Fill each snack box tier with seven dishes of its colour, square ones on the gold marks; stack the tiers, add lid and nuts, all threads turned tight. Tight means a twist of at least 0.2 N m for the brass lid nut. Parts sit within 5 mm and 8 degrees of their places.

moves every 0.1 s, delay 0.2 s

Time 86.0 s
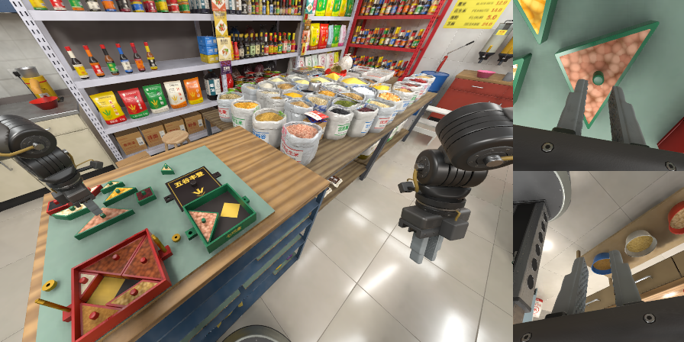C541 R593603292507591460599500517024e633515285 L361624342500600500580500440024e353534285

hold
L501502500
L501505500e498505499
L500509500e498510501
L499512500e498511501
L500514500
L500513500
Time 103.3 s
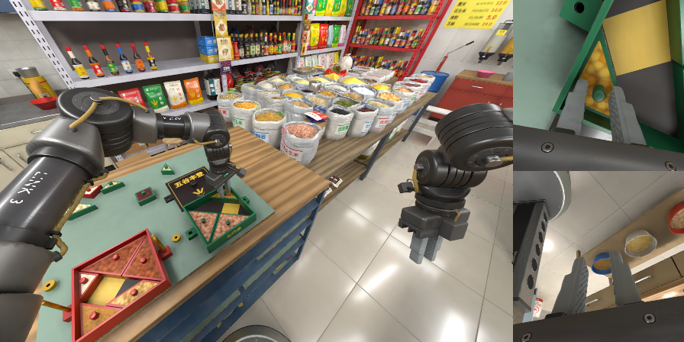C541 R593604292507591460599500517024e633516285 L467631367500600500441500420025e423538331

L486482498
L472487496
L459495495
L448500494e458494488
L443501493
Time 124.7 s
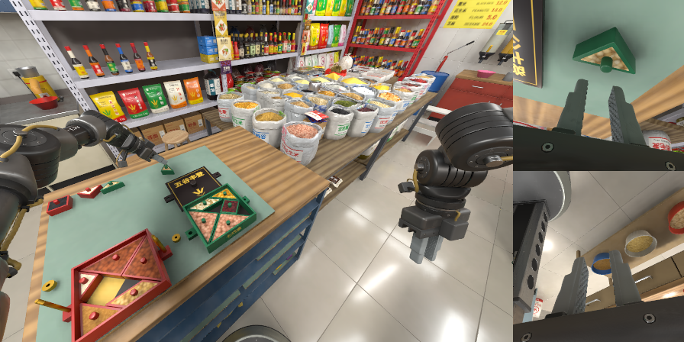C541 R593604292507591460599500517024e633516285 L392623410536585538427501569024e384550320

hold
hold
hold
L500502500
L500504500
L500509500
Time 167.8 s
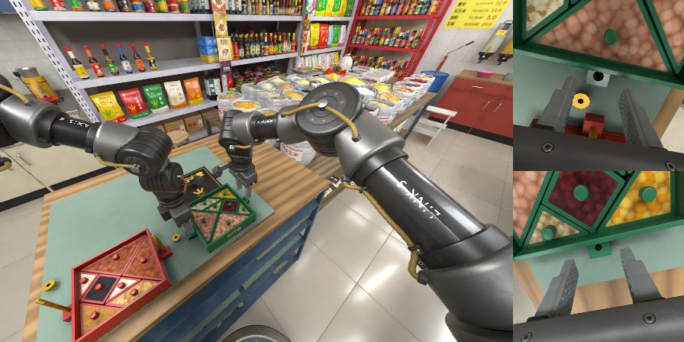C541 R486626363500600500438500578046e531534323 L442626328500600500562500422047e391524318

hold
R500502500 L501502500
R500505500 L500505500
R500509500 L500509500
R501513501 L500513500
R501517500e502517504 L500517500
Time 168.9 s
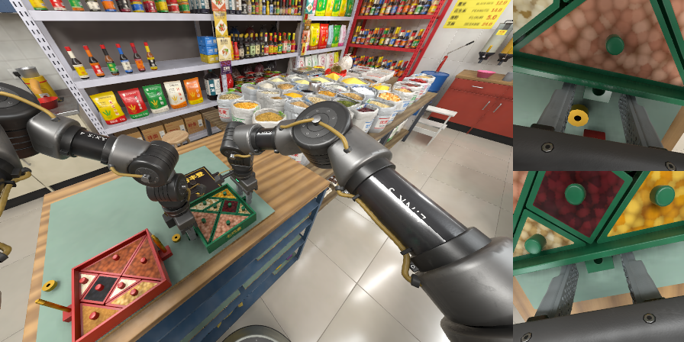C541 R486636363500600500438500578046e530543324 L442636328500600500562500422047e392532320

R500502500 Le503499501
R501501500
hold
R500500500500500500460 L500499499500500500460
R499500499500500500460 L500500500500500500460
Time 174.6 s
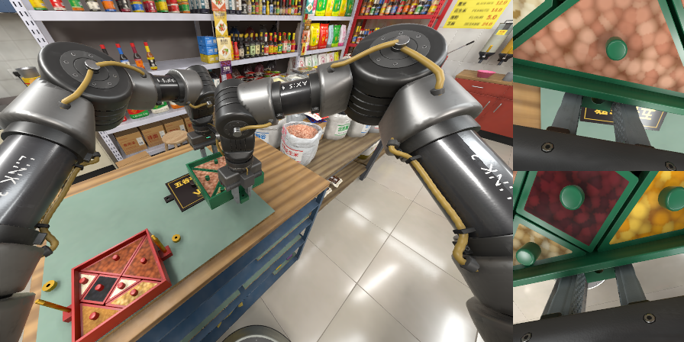C541 R487604339500600500582500557030e544517321 L455604385501600500418500443030e431522326

hold
hold
B499500496
B496500484
B492500467
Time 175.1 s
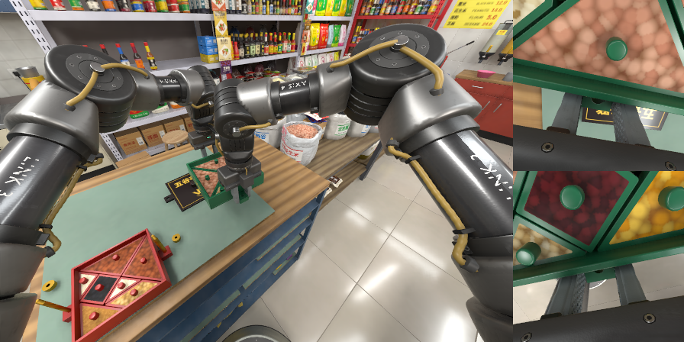C541 R487604339500600500583500556030e544517321 L455604385500600499417500444030e432523327

L503497499 B488501451
R504497497 L505497498 B485501439
R504497497 L505497499 B483501431
B483501430
L500498500501500500500 B483501433
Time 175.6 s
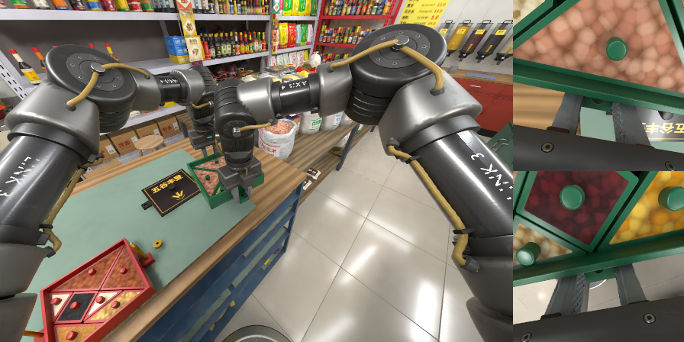C541 R487604338500600500583500556030e541517322 L455604385501600499417500444030e429523326

B485501442
L498498499 B489501454
B493500470
B496500487
R497499500 L496500501 B497500496
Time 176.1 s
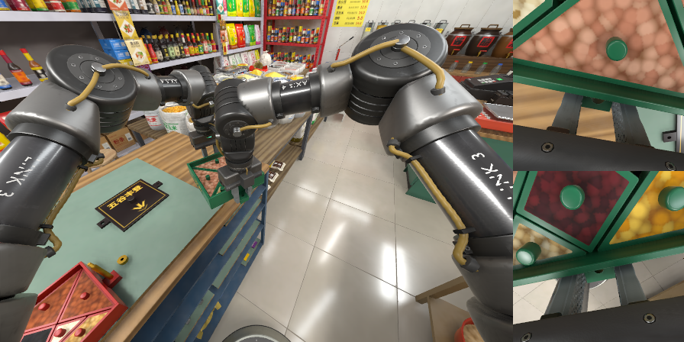C541 R487604339500600500583500556030e542517322 L455604386500600500417500444030e431523327

B494500495
B490500489
B486500482
B482501475
L504497499 B477501470
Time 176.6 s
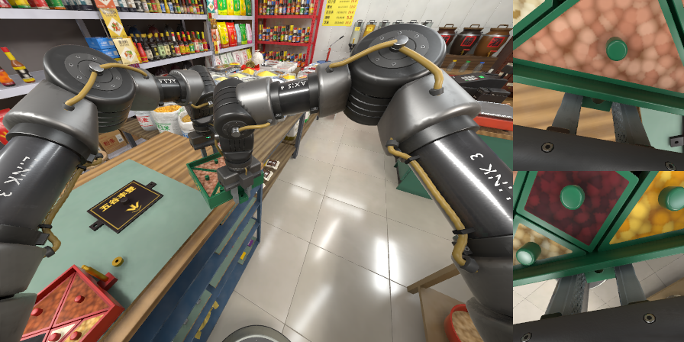C541 R487604338501600500583500556030e544517321 L455605385501600499417500444030e432523326

B473501466
B470501462
B466502456
R501497498 B462502452
B459502449
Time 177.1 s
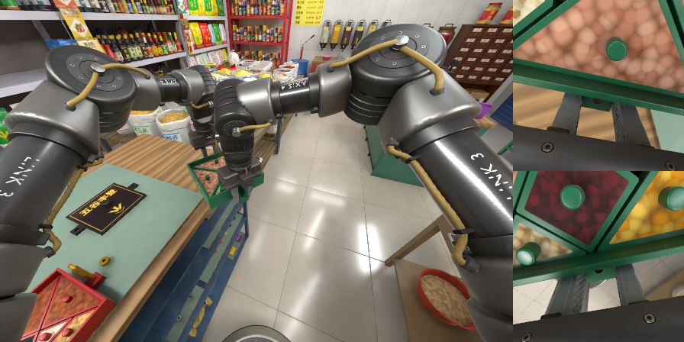C541 R487604338500600500583500556030e542517323 L455605385501600499417500444030e431523327

B455503444
B452503440
L501497498 B449503438
R500498497 B446504434
B444504429
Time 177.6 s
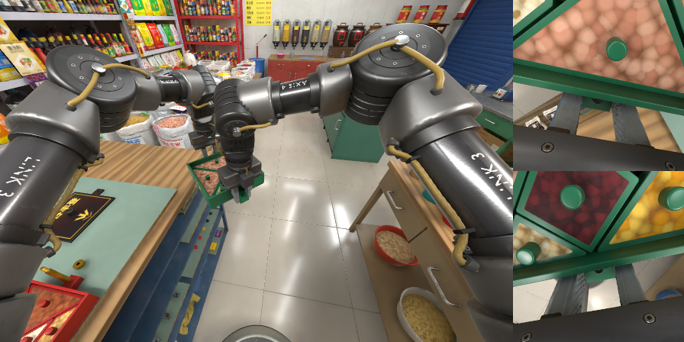C541 R487604338500600500583500556030e541517324 L455604385500600499417500444030e430523328

B442504429
B440504427
B437505423
R499497498 B436505420
L501497499 B435505420
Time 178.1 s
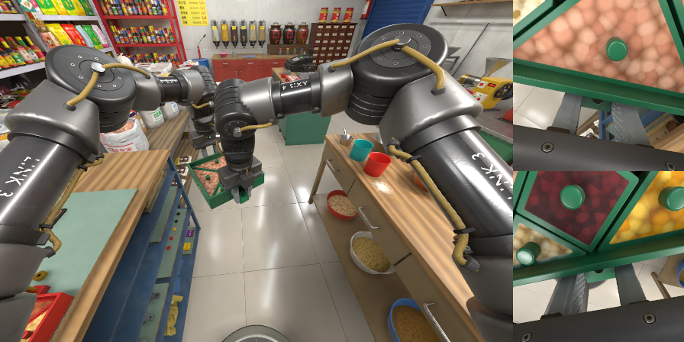C541 R487604338500600500583500556030e544517320 L455604385500600500417500444030e432523326

B434505419
B433506417
B431506415
B432506416
B431506415
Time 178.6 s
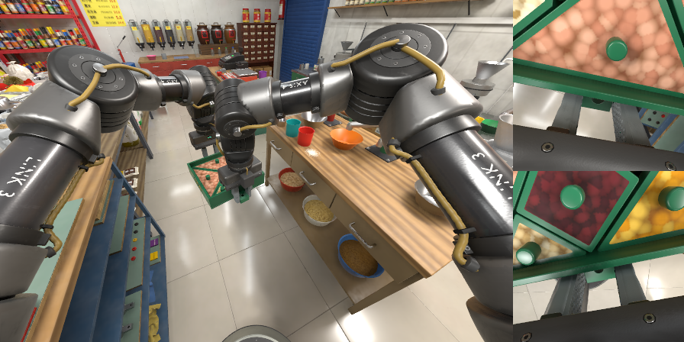C541 R487604338500600500583500556030e544517320 L455604385500600500417500444030e432523326

B432506416
B431506416
B432506416
B433506418
B433506419
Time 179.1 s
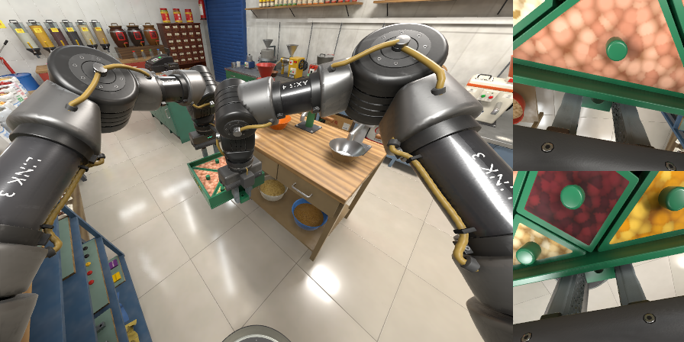C541 R487604339500600500583500556030e541517325 L456604386500600500417500444030e429523328

B436506422
B438505423
B440505427
B441505429
B443505432
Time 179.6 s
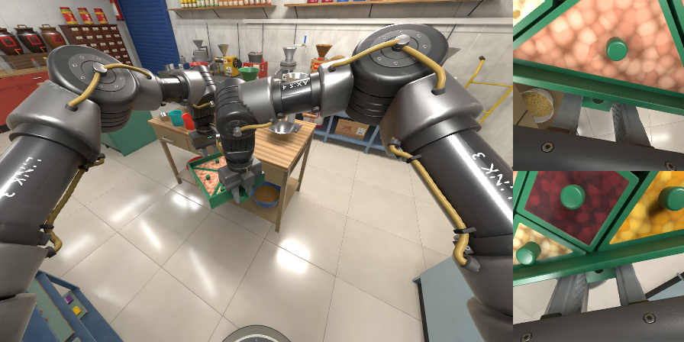C541 R487604339500600500583500556030e541517325 L455604386500600500417500444030e429523328

L500497498 B447504438
L499498499 B450504442
B452503444
B455503449
L499499500 B458502453
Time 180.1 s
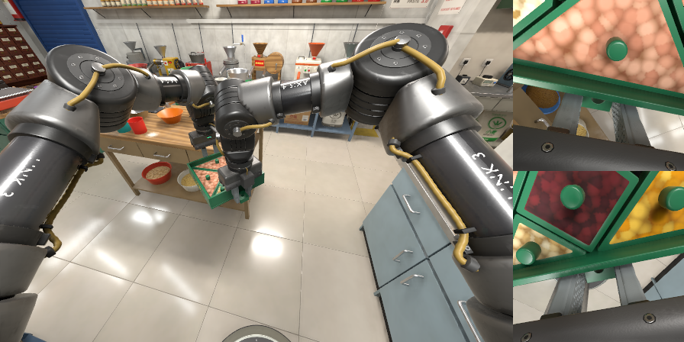C541 R487604339500600500583500556030e544517321 L455604386500600500417500444030e432523327

B462502458
R499498499 B466502462
R498499500 B470501466
L499499501 B473501473
L498499500 B477501477
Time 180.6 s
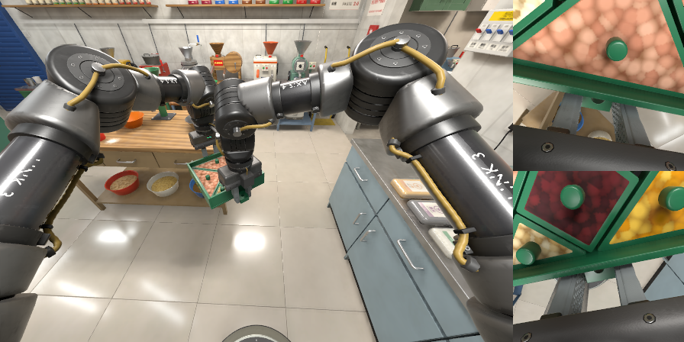C541 R487604339500600500583500556030e542517323 L455604386500600500417500444030e430523328

B481501480
B485500485
R499499500 L499499501 B489500489
B493500492
R499499500
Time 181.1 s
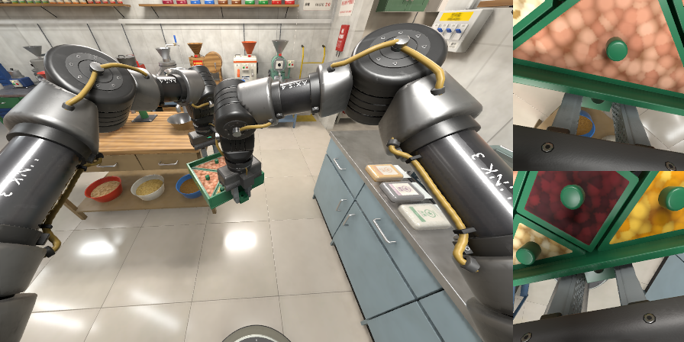C541 R487604339500600500583500556030e544517321 L455604386500600500417500444030e432523327

hold
hold
hold
hold
hold
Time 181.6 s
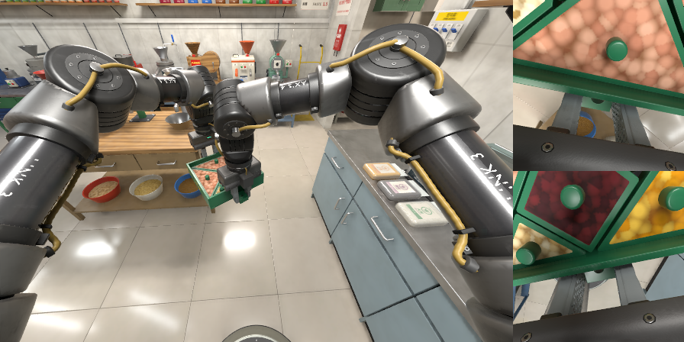C541 R487604338500600500583500556030e544517320 L455604385500600500417500444030e432523326

L500498499
hold
hold
B498500501
B491500502
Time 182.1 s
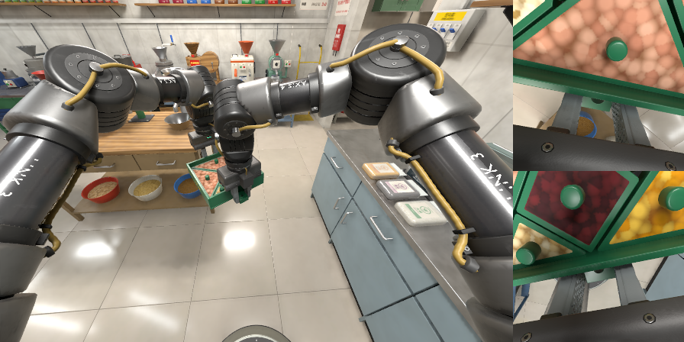C541 R487604338500600500583500556030e544517320 L455604385500600500417500444030e432523327

B481500505
B470500509
B460499514
B451499516
B444499515
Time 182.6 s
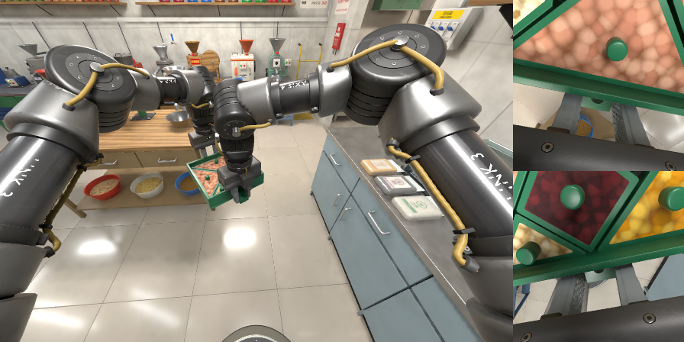C541 R487604338500600499583500556030e544517321 L455605385500600499417500444030e432523328

B439499515
B435498516
B434498516
B433498515
B434498514
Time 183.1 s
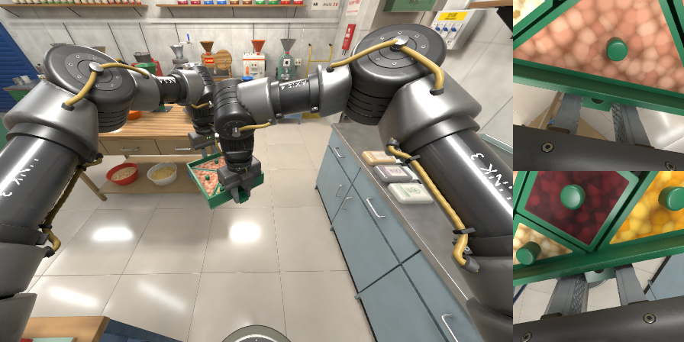C541 R487604338500600500583500556030e544517324 L455604385500600500417500444030e432523330

B437498512
B443499510
B451499508
B458499508
L500500502 B468499506
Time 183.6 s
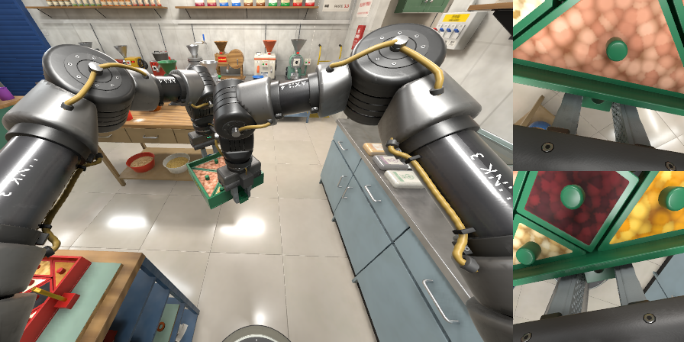C541 R487604339500600500583500556030e544517324 L455604386501600500417501444030e432523331

B478499503
B489499500
B497499502
B500499511
B501499524
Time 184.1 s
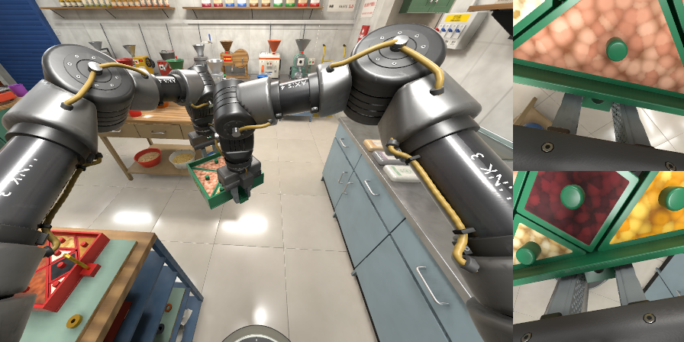C541 R487604339500600500583500556030e544517322 L455604386500600500417501444030e432523328

L497498498 B501499536
R496497497 B500499546
B500499556
L499498499 B500499563
B500499569
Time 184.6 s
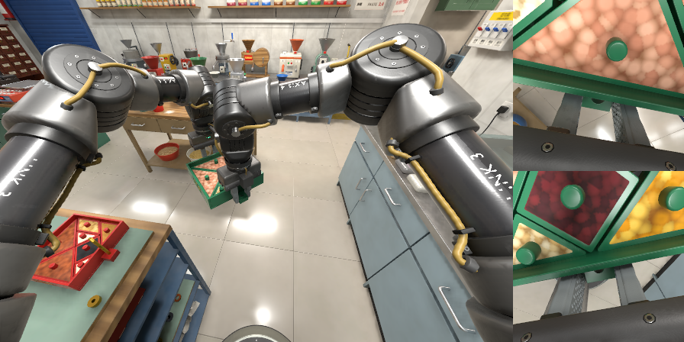C541 R487604338500600500582500557030e543517320 L455604385500600500417500444030e431523326

R500498499 B500499574
R499498498 L499498498 B500499577
B500499578
L499497498 B501499577
B501499574
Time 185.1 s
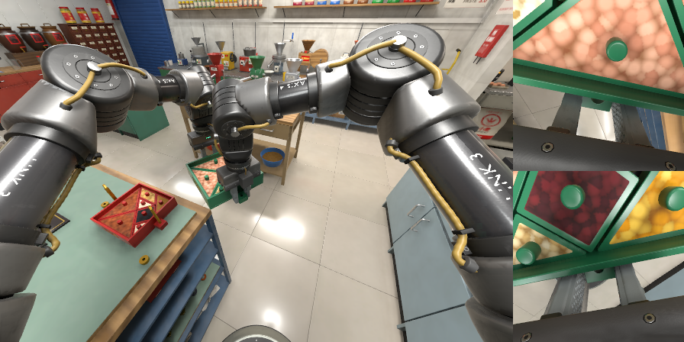C541 R486604338500600500582500557030e546517319 L454605385500600500417500444030e434523328

B500499570
B500499564
B501499557
L501498499 B501499548
L502498500 B500499538
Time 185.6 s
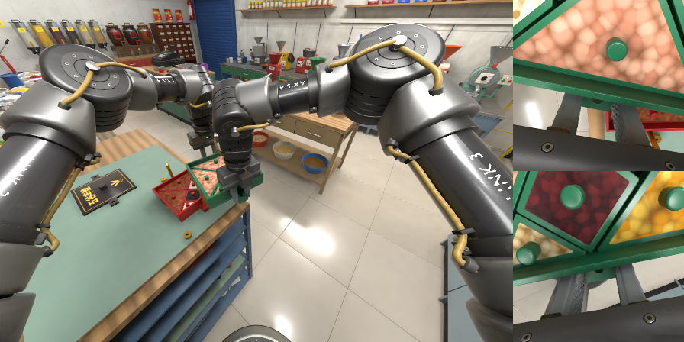C541 R486604338500600500582500557030e546517319 L454604385500600500417500444030e433523328

B500499526
R503498499 L503498499 B501499514
L504498499 B504499508
L503498500 B515499516
B530500532
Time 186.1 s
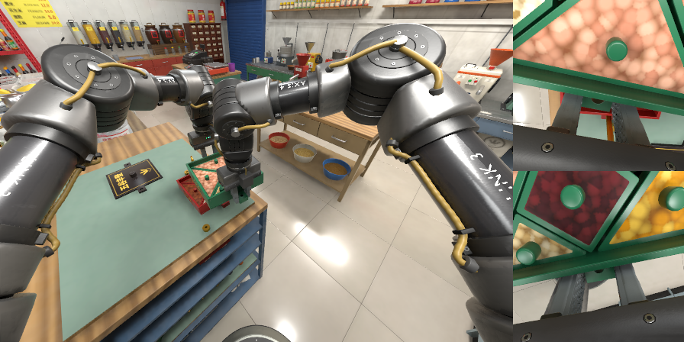C541 R487604339500600500582500557030e544517321 L455604385501600500417501444030e432523327

L498501504 B541501551
R495502505 L494504505 B545502558
B541502554
B529501541
B513501524
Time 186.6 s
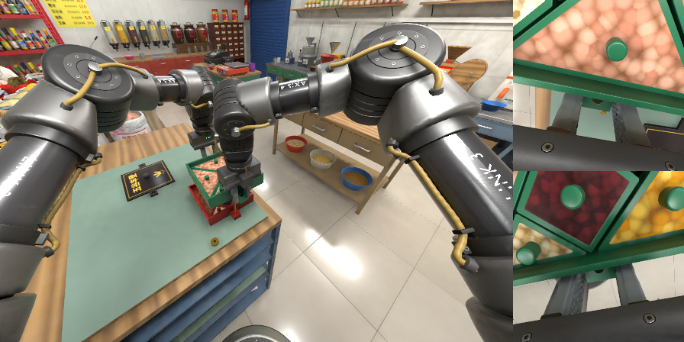C541 R486604338500600500582500557030e543517320 L454605385500600500417500444030e431523326

L505491490
R504494486 L504492486
L502493487
hold
hold
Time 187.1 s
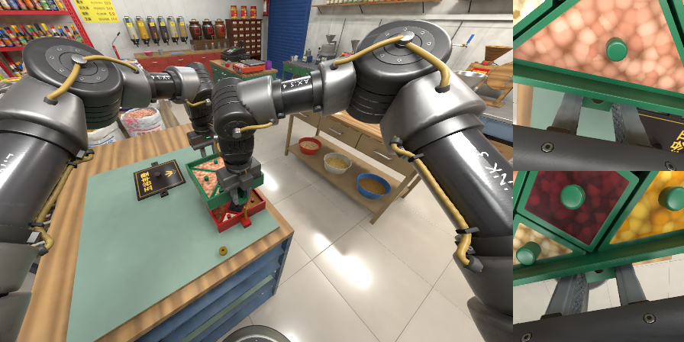C542 R487604335500600500583500556030e544516316 L455605382500600500417500444030e429521321

hold
hold
hold
hold
hold
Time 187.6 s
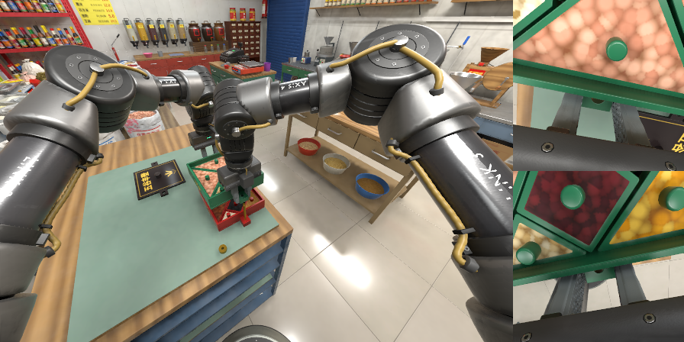C541 R487605338500600499582500557030e544517318 L455605385500600499417500444030e432523324

R502500500501500501500 L503498500501501500500 B500500500
R503503504500501501500 L506502506501502501500
R503504503500502501500 L508504506500503500500
R503503500500502500500 L508502503501503500500
L504499499
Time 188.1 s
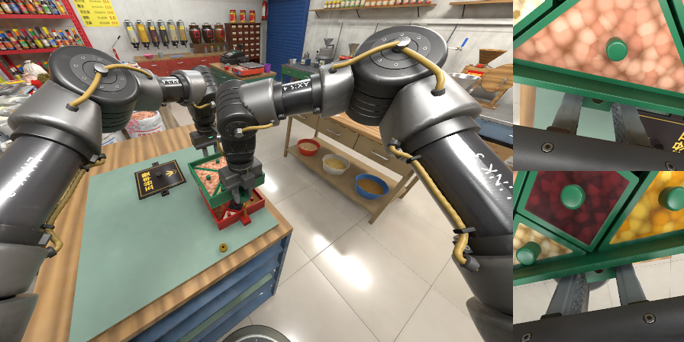C541 R488605339499600501583500555030e545517320 L456605386500600500416500445030e433523326

hold
R500499499 L500499499
hold
R501499500
hold
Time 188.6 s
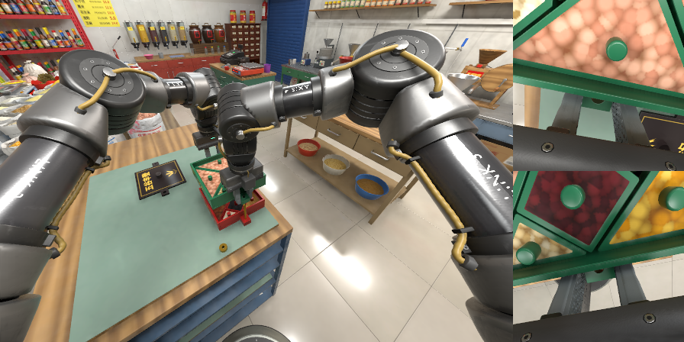C541 R488606339500600501584500554030e545518322 L458605387500600501415501447030e435524327

R500498499 L501498499
R500500500 L500500500500501500500
R500502502499500500500 L501503502
R500503503 L501504503
R501503502 L501503502
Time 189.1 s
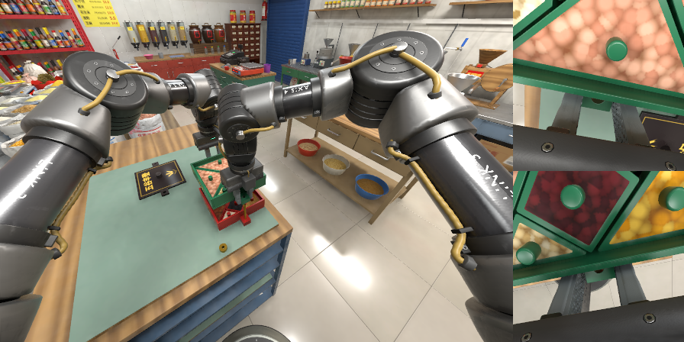C541 R488607339500600501584500554030e545519322 L458606387500600501415500447030e436525328

R500503500 L501502500
R500503499 L500503499
R500503499 L500504499
R500504499 L500504499
R500504500 L500504500
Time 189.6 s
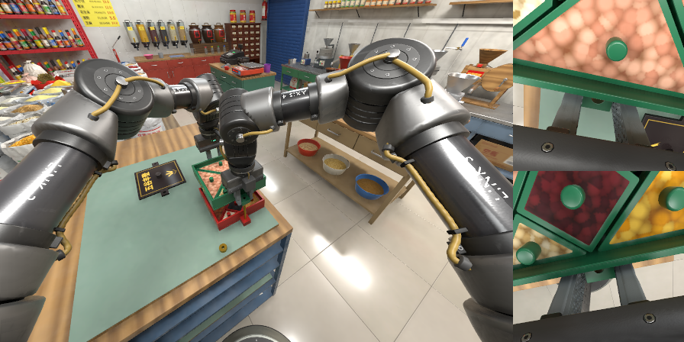C541 R488609340500600500584500554030e545520322 L458609388500600500415500447030e437527328

R500504499 L501504499
R500504499 L501504499
R500504499 L500504499
R500504499 L500504499e502508503
R500504499 L500504499
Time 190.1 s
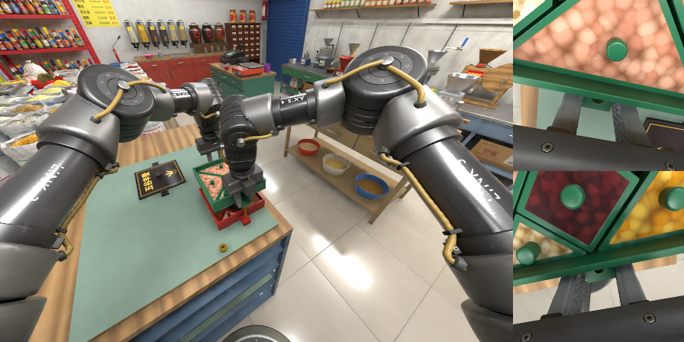C541 R488612340500600500585500553030e545523323 L458612388500600500415500447030e436529329

R500504499 L500504499500500500500
R500504499 L500503499
R500504499 L501503499
R501504499 L501503499
R500504499 L501504499
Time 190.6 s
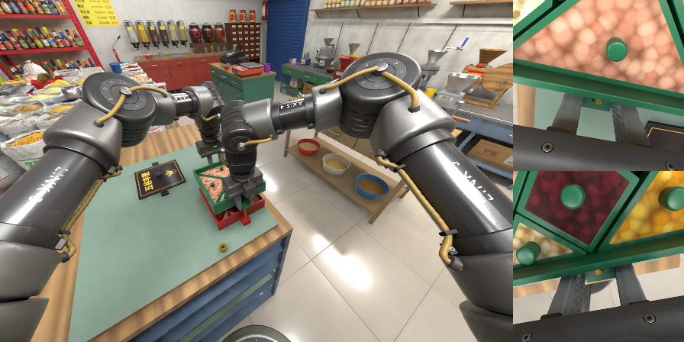C541 R488615340500600500584500554030e545525324 L458615388500600501415500447030e436532329

R500504499 L500504499
R500504499 L500504499
R500504499 L500504499
R500504499 L501504499
R500504499 L501503500
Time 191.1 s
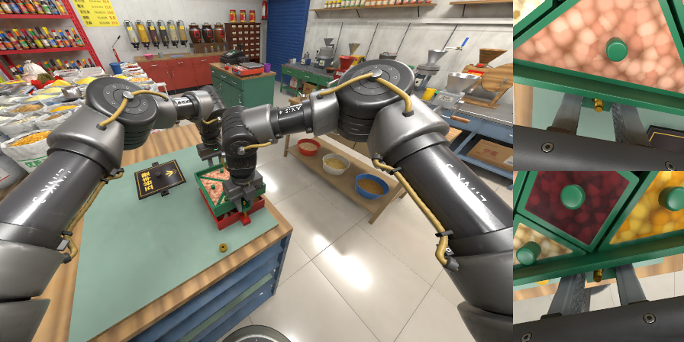C541 R488618340500600500584500554030e544527324 L458618388500600500415500447030e436534330

R500504499 L501503500
R501504499 L501504499
R501505499 L501504499
R500504499 L500504499
R500504499 L500504499
